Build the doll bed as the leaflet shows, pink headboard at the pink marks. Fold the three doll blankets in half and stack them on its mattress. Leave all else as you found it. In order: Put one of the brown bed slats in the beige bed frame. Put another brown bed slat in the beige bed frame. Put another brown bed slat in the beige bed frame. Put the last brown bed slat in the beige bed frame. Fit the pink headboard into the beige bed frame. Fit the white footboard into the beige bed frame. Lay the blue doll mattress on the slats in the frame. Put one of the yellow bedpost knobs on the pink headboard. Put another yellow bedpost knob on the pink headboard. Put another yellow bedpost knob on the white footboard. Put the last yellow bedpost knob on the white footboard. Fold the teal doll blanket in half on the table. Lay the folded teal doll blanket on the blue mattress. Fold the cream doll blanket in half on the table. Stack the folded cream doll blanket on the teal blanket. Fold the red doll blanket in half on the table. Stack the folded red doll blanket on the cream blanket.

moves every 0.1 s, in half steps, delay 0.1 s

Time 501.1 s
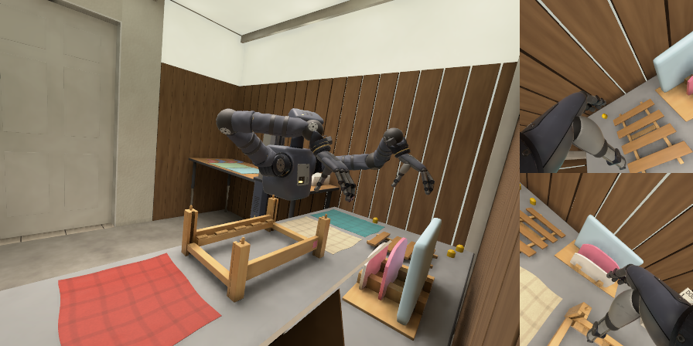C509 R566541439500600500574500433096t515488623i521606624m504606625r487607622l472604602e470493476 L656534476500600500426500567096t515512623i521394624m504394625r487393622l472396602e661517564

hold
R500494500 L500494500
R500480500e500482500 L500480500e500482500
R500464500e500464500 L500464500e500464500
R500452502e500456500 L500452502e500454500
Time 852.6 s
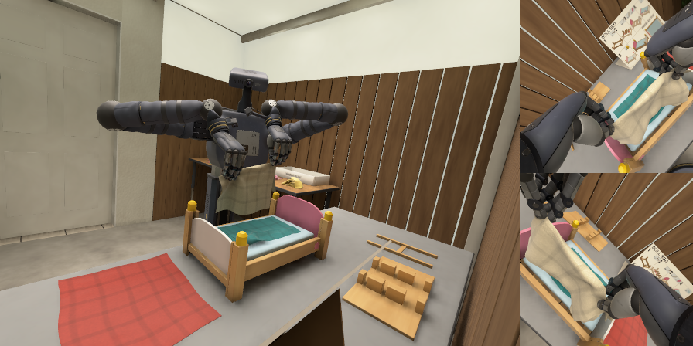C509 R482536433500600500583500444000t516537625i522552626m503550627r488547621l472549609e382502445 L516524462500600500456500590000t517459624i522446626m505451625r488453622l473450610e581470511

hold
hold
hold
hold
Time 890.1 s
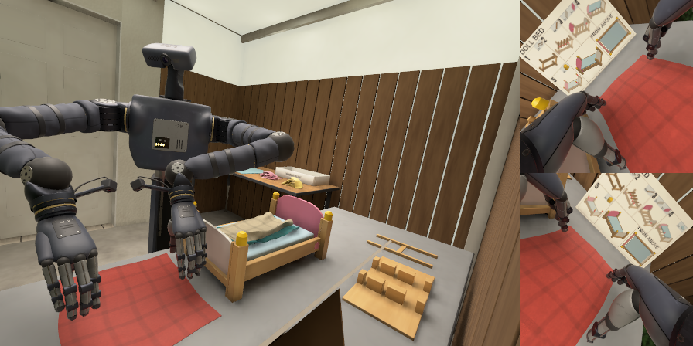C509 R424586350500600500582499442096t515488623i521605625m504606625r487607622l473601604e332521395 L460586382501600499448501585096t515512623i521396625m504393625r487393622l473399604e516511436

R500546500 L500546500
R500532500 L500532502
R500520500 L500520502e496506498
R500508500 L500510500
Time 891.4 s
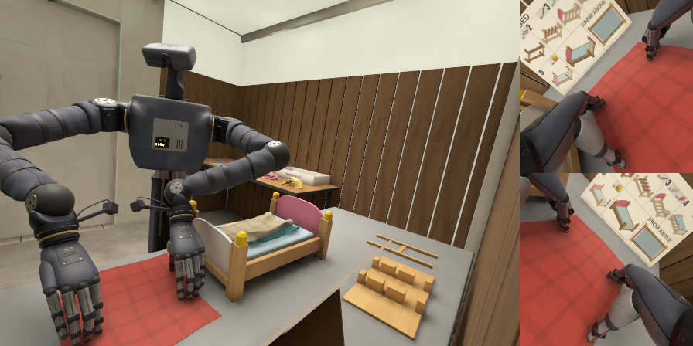C509 R425596351501600499582499442096t515488623i521605625m504606625r487607622l473601604e334526396 L460596382501600499448501585096t515512623i521396625m504393625r487393622l473399604e514517436

hold
hold
Rt500508501i500491501m500492500r500492500l500492504 L500502500t500487501i500509501m500509500r500509500l500508504
Rt500512501i500488501m500488500r500488500l500489505 Lt500484501i500512501m500512500r500512500l500511505
Rt500513501i500487500m500488500r500489499l500489504 Lt500484501i500512500m500513500r500512500l500511504
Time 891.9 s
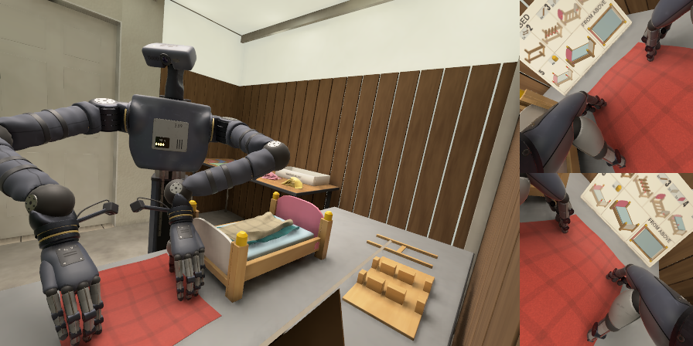C509 R425596351501600499582499442091t515492624i521596626m504601625r487599622l473594607e334526396 L460596382501600499448501585088t515504624i521404626m504399625r487401622l473406607e514517436

Rt500515501i500490500m500488500r500489500l500489502 Lt500486500i500510499m500513500r500512500l500511502
Rt500515501i500489500m500488500r500488500l500487500 Lt500485500i500511499m500513500r500512500l500512500
Rt501514500i500488500m500488500r500488500l500496500 Lt500485500i500512500m500512500r500512500l500504500
Rt501505500i500489499m500488500r500488500l500496500 Li500507500m500512500r500512500l500504500
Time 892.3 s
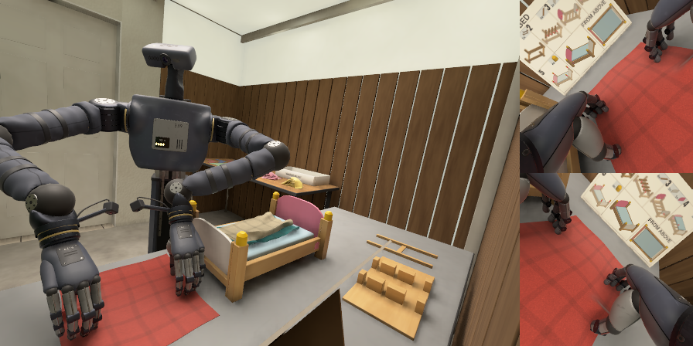C509 R425595351501600499582499442066t514504624i521583626m504588625r487584622l473580609e334526396 L460595382501600499448501585061t515491624i521418625m504413625r487416622l473420609e514517436

Rt501499500i500495500m500488500r500495500 Lt500495500i500505500m500511500r500505500
Rt501503500i500499500m499500500r500496500l500498500 Lt501496500m501500500r500504500
Rt501514500i500496500m500499500r500498500l500499500 Lt501485499i500508500m500501500r500503500l500502500
Rt502525498i500490498m500498499 Lt502474496i500512498m500503499l500502500
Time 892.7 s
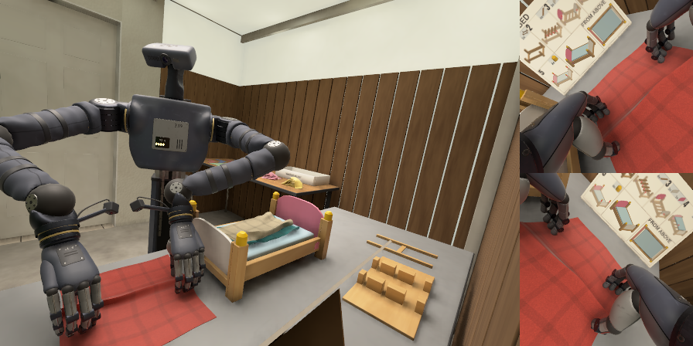C509 R425595351501600499582499442059t514505624i521577625m504582625r487577622l473579609e334526396 L460595382501600499448501585051t515487624i521424625m504420625r487423622l473422609e514517436

Rt502531496i500486498m500494499r500498500l500499500 Lt502472495i500513498m500506499r500503500l500503500
Rt502528495i500488498m500491499r500495500l500496500 L502504498t502480495i500512498m500509499r500506500l500506500
Rt502521495i500489498m500491499r500492500l500492500 Lt500495499i500506500r500508500l500507500
Rt500506500i500494500m500492500r500491500l500491500 Lt499504502i500501501m500506500r500508500l500507500
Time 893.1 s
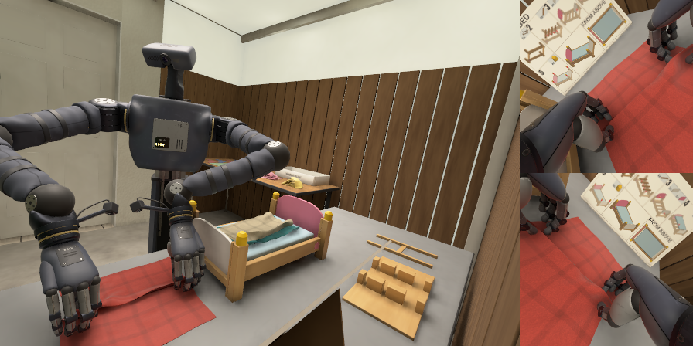C509 R425596350501600499582499442016t517537620i521561623m504575624r487572622l473574609e334526396 L460596382501600499448501585013t517460619i521439623m504426624r487430622l473428609e514517436

Rt499497502i500498501m500493500r500492500l500492500 Lt499508503m500505500r500506500l500506500
Rt499493503r500493500l500493500 Lt499508503r500504500l500505500
Rt499493502i500500501m500496500r500494500l500494500 Lt500506502i500499501m500503501r500503500
Rt499494502i500500501 Lt500504501
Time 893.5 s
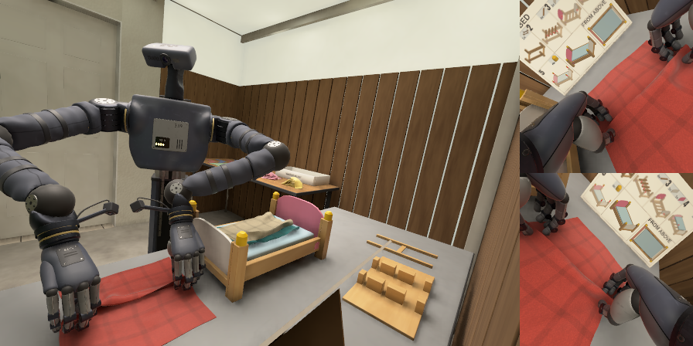C509 R425596351501600499582499442015t516534622i521559624m504570624r487562622l472564609e334526396 L460596382501600499448501585020t515468623i521438624m504429625r487436622l472435610e514517436

Rt499494502i500501501m500497501r500497500l500497500 Lr500502500l500502500
Lt500503501m500503500
Rm500497500r500498500l500498500
Ri500499500r500498500l500498500
Rt500497501m500497500 Lr500501500
Ll500501500
hold
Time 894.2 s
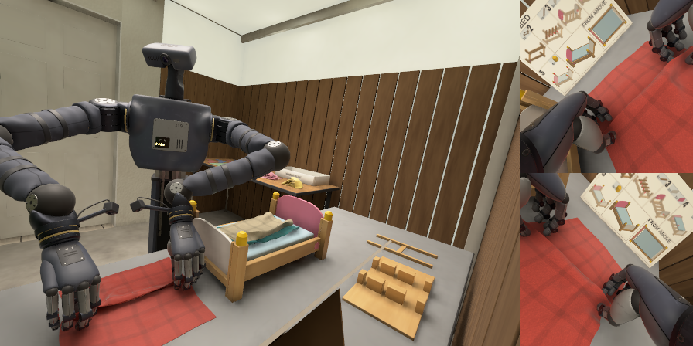C509 R425595351501600499582499442018t515530624i521558625m504569626r487558622l472560609e334526396 L460595382501600499448502585023t515471624i521438625m504429625r487439622l472437609e514517436

R496506500m500496499r500499500l500499500
hold
hold
Rm500498500
Rr500499500
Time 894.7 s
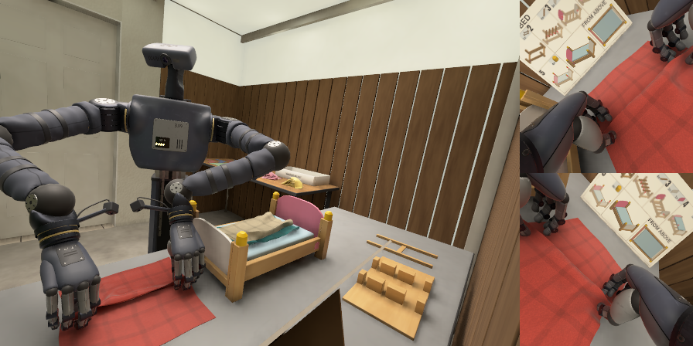C509 R425595351501600499582499442015t515531623i521558625m504565625r487556622l472559609e334526396 L460595382501600499448502585023t515471624i521438625m504429625r487439622l472438609e514517436

Rl500499500
hold
Rm500499500
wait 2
Rt500494501i500503501m500502500r500503501l500503501 Lt500504501i500497501m500501500r500497500l500497500
Rt499483502i500517502m500514501r500513502l498517502 Lt500513502i500487502m500492501r500487501l499486502
Rt499471502i500531502m500522502r500534501l499532499 Lt500523501i500476501m500483500r500474501l499478501
Rt500468501i500534500m500524501r500536499l500527498 Lt500525500i500474500m500481500l499477498
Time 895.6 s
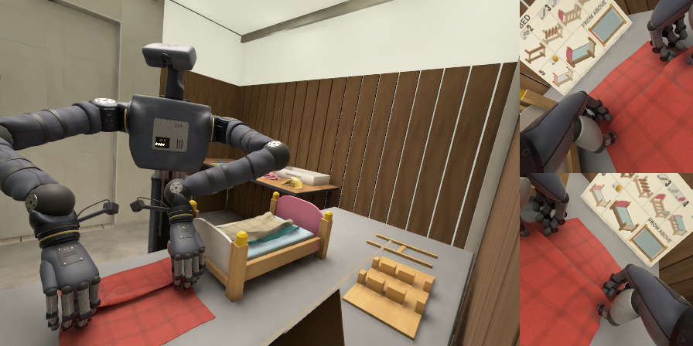C509 R425595351501600499582499442028t515526624i521566626m504572626r487565624l471569611e334526396 L460595382501600499448501585031t515474625i521432626m504426626r487431623l471428611e514517436

Rt500470498i500529497m500522498l502517497 Lt500524499i500477498m500483499l501486497
Rt501475496i500514497m500517497l502510497 Lt500520498m500492499r500492499l502492498
Rt501480496i500503499m500509498l501507497 Lt500518498i500498500l501495499
Rt500486497i500497501m500501500 Lt500515498m500501500r500496499l500498499
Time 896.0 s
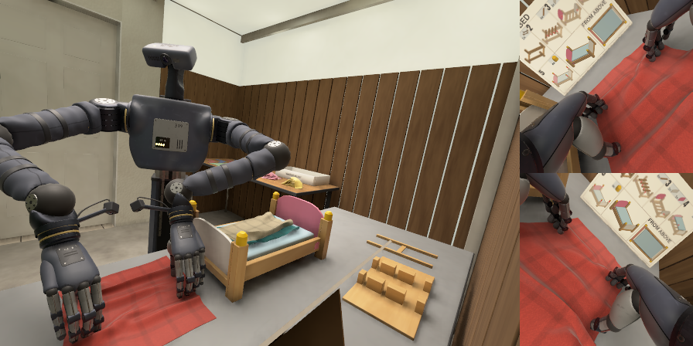C509 R425596350500600500582499442088t515496624i521600624m504598624r487596622l472594607e334526396 L460595382501600499448501585075t515496624i521405625m504407625r487411622l472408608e514517436

Rm500499501 Li500503501l500499500
Rt499503501m500497501 L500502500t500493501i500503500r500504500l500503501
Rt500512503i500497501r500495500l500496502 Lt500479502i500507500m500505500
Rt500519504i500494501m500496501 Lt501469500i500512500m500508500
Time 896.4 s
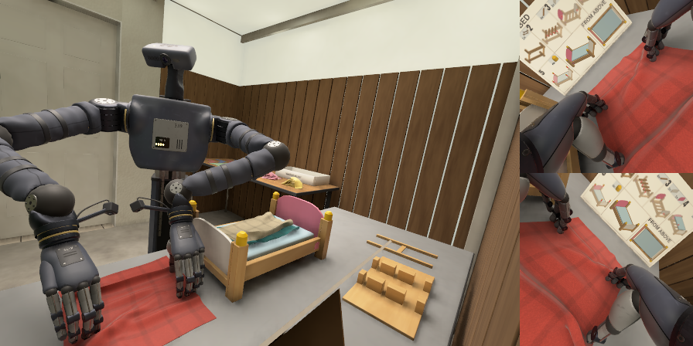C509 R425596351501600499582499442094t515489623i521597625m504599625r487596622l472597606e334526396 L460596382501600499448501585081t515503624i521409626m504406625r487410622l472410609e514517436

Rt500523503i500490501m500494501 Lt501471499i500512500m500508500r500502500
Rt501523502i500490501 Lt501481499m500507500r500505500l500504500
Rt501518501m500496500 Lt501491499i500506499m500508500r500510500l500510500
R502506498t501511500i500498500r500499500l500498501 Li500505499m500509500r500512500l500512500
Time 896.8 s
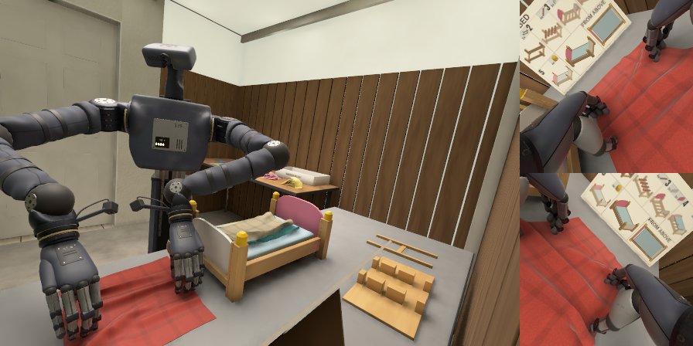C509 R424595351500600499581499442072t515503626i521588627m504594626r487592622l472593608e334526396 L459595382501600499448501585044t515477624i521421625m504415625r487416622l473414609e514517436

Rt500505500i500501499r500498500 Lt500501500r500509500l500509500
R502506498t500502500l500498501 Li500502500r500506500l500506500
Rt500501500r500497500l500498501 Lm500503500r500504500
Rt500500499i500501500 Lt500502500l500502500
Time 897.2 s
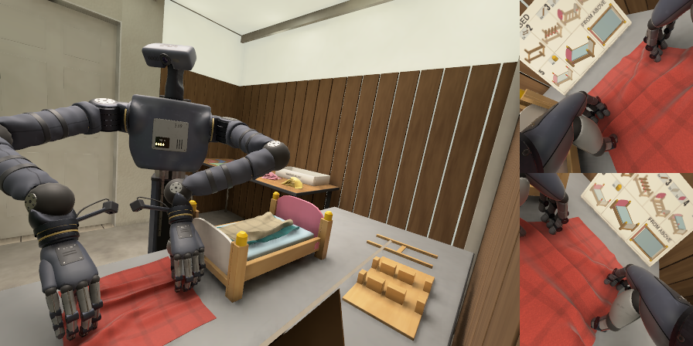C509 R424595351500600500581500442070t515505625i521588626m504592625r487590622l472591609e334526396 L460595382501600499448501585039t516478624i521426625m504422625r487427622l472426609e514517436

Rt500499499i500502500 Lr500502500
Ri500501500r500498500l500498500 Ll500501500
Rt500501500m500499500r500498500 Ll500501500
Rr500498500l500498500 Lt499502501
Rt500501500
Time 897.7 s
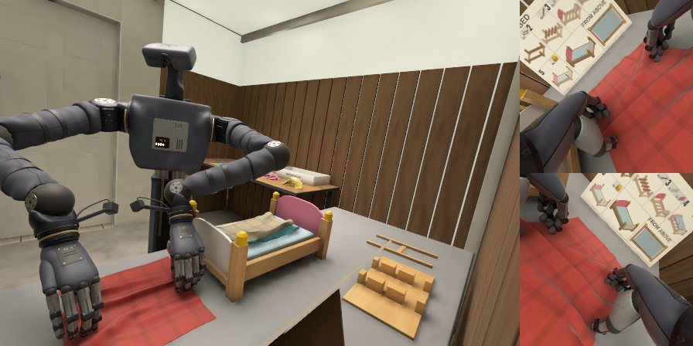C509 R425595351500600499581499442072t515503624i521589626m504591625r487586622l472587609e334526396 L460595382501600499448501585039t516478624i521426625m504424625r487430622l472428609e514517436

hold
Lr500501500l500501500
Rr500499500 Lm500501500
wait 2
R500498500t500506500i500497499m500498500 L500496500r500499500l500499500
R500490500t501516500i500492500m500495500 L500488500t500506501i500496501m500497501r500494500l500494500
R500476500t501525498i500487499m500492499r500499500l500499500 L500476500t500509500i500492500m500493500r500488500l500489500
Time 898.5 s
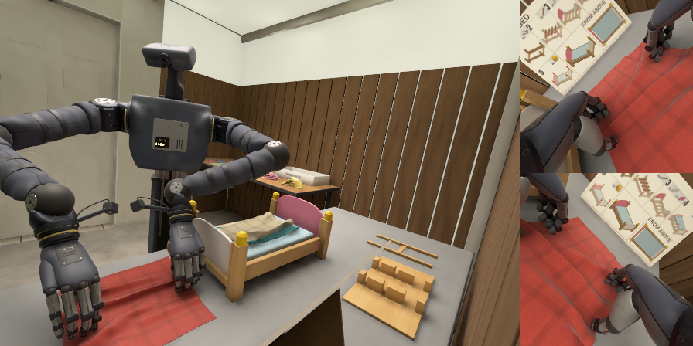C509 R424595351500600500581500442067t515506624i521587625m504590625r487585622l472587609e333525396 L460595382501600500448501585040t515480624i521426625m504425625r487430622l472428609e514516436

R498468502t502526496i500485499m500490499r500495500l500495500 L498470502t500509500i500492500m500492500r500488500l500488500
R493470511498496496500t499492500i500502500m500497500r500499500l500499500 L489470513498498498500
R486476520497494494500m500500501 L478476523496498496500
R482486520497494494500t499483502 L476486523494498497500e487494489
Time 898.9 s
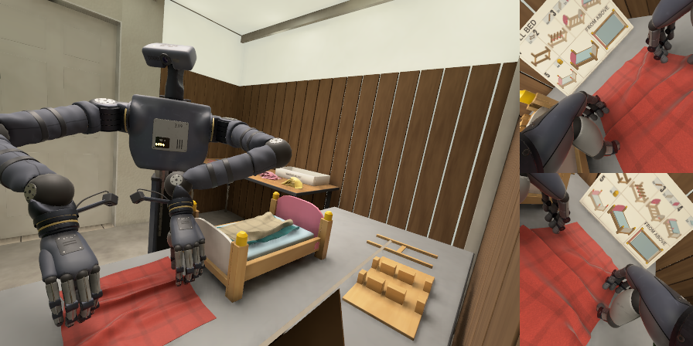C509 R423589352502600498582497444043t516522624i521578625m504582625r487582622l472585609e329523397 L458589384502600498447502585057t515489625i521418625m504417625r487417622l472415610e514514435

R489496511e484492504 L487496514
hold
L502502500
hold
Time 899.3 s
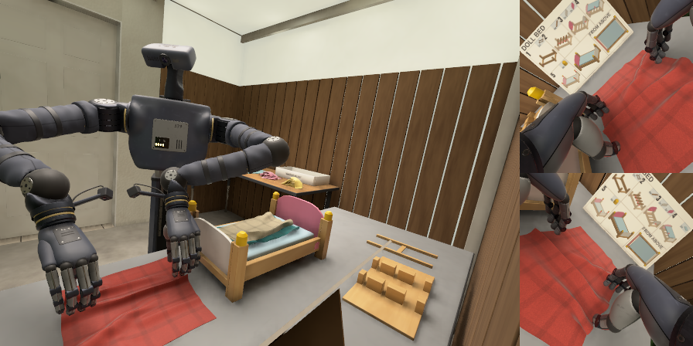C509 R422588354504600498584495445057t515511625i521583625m504583625r487584622l472586609e327522397 L456588386503600496447505584058t515489625i521417625m504417625r487417622l472415609e513513434

hold
R496498504 L494498505
R493498509498498498500 L491498511498500498500
R490498515498496496500 L486498518496500498500
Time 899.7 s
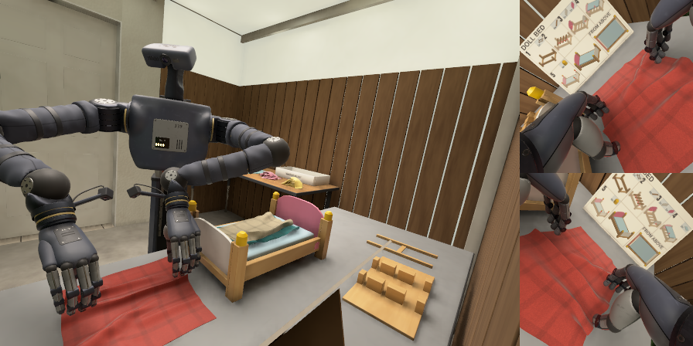C509 R421588355504600497584495445057t515511625i521583625m504583625r487584622l472586609e326522398 L455588387503600496446505584058t515489625i521417625m504417625r487417622l472415609e513514434

R486498520498494496500 L480498522496498496500
R482496522497494494500 L475496525496498496500
R479498525497494494500 L471498529496500496500
R481506524497494494500 L473506529496500496500
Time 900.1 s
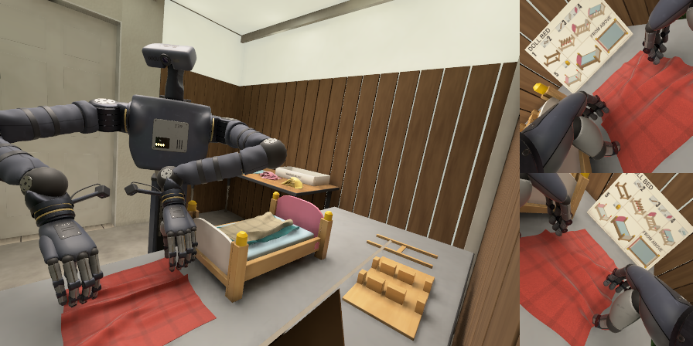C509 R418587359508600495586491449057t515511625i521583625m504583625r487584622l472586609e320522401 L451587392505600492446509584058t515489625i521417625m504417625r487417622l472415609e509516432

R484516522497494494500 L479516525494498497500e475516489
R491522513498496496500 L487524514e479516492
R494524505498498498500 L496526504498500498500e488514497
R500520500500500498500 L500522502
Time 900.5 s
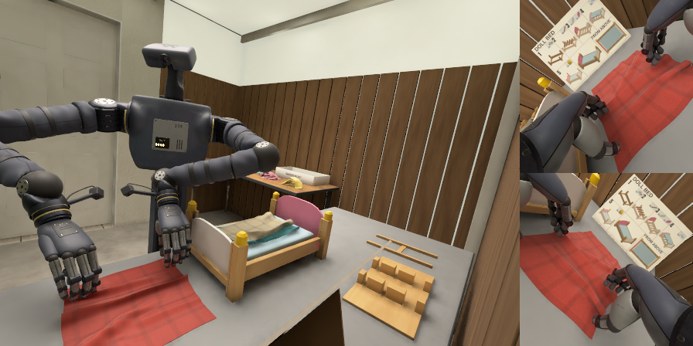C509 R415591363511599493587487452057t515511625i521583625m504583625r487584622l472586609e316524403 L447591396507599489445513583058t515489625i521417625m504417625r487417622l472415609e505519431

R502514500 L500514500
R500512500 L500510500
R500510500 L500508500
R500506500 L500506500
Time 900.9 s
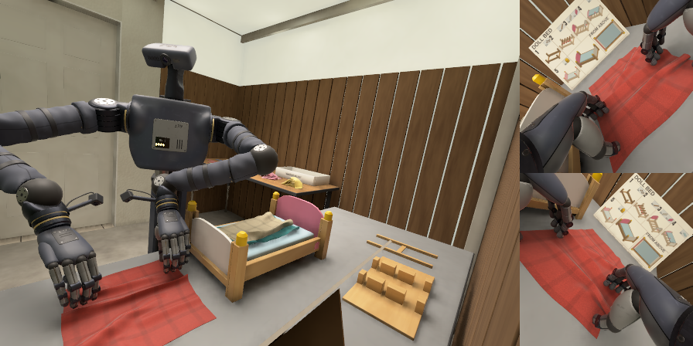C509 R415594363512599494587486452057t515511625i521583625m504583625r487584622l472586609e317525404 L447594396507599489446514583058t515489625i521417625m504417625r487417622l472415609e504521431

R500504500 L500504500
R496504502 L500504502
R494504505 L498504504
R491504509 L495504507
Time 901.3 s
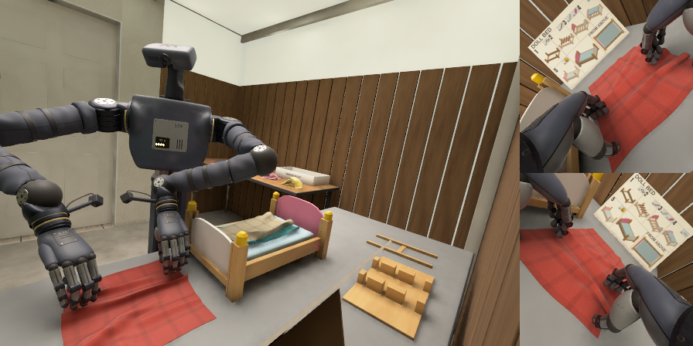C509 R415594363512599493587486452056t515512624i521583625m504583625r487584622l472586609e316525404 L447594396507599489446514583057t515489624i521417625m504417625r487417622l472415609e504521431

R487504514t501497500 L493504507t500502500
R486504516 L491502509
R484504516t501495500 L489502511t501506500
R484504516500500500500t501494500 L489502511
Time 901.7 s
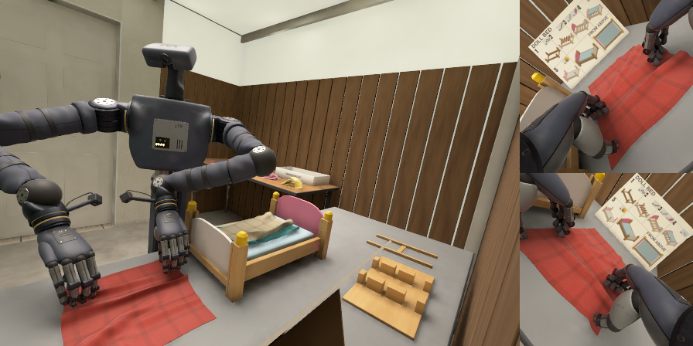C509 R413594365512599493587486452054t514514624i521583625m504583625r487584622l472586609e314525406 L446594398507599489446514583054t514486624i521417625m504417625r487417622l472415609e503522430

R484504516t501493500 L489502511t501507500
R484504518 L487502512t501508500
R482504516t502493500 L487502512
R484504516t502493500 L489502509t501508500
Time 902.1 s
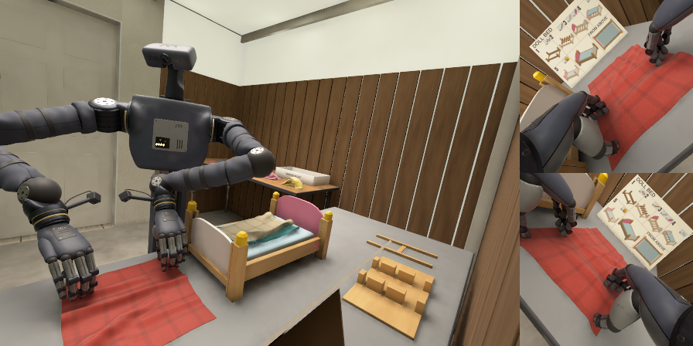C509 R410594369512599493587486453055t514513624i521583625m504583625r487584622l472586609e310525408 L444594400507599489446514583056t514488624i521417625m504417625r487417622l472415609e502523430

R487502514t502493500 L491502509
R493496509t501493500 L495496507t502507500
R496488502t501493500 L496486502e500488496
R500474496500500502500t500497500 L502474498502500502500t501503500e502478496
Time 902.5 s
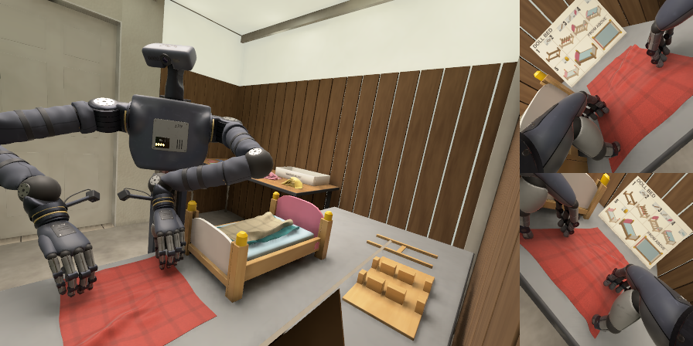C509 R408594371512599493587486452061t516507624i521583625m504583625r487584622l472586609e308524410 L442594401507599489446513583062t516494624i521417625m504417625r487417622l472415609e501523429

R507468493502500504500t499503500 L507468493t499497500
R520476482502500504500t499505500 L518476482502500502500t499495500
R531486468502500504500 L529488469504500502500
R536494462502500504500e543492467 L534494462504500504500
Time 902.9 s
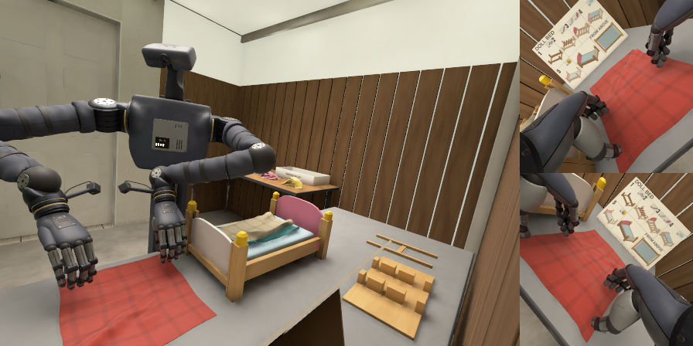C509 R410588368510599495587489452060t515508624i521583625m504583625r487584622l472586609e312522406 L445588398506599490446511583060t515492624i521417625m504417625r487417622l472415609e505518430

R536498462502500504500 L536498464504500504500
R536500462502500504500 L536500464504500502500
R534500464502500504500 L534500464502500502500
R534500464500500504500 L534500464502500504500e519484510
